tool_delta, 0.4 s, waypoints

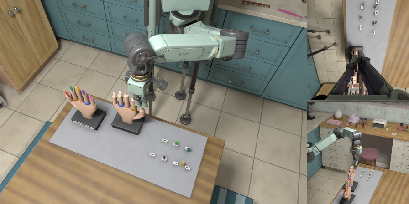R -33 702 487, 1 100 0, -34 0 -94, 2. Camera 919, 1 82 57, 100 -1 0

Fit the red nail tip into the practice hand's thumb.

R499493505500500499498
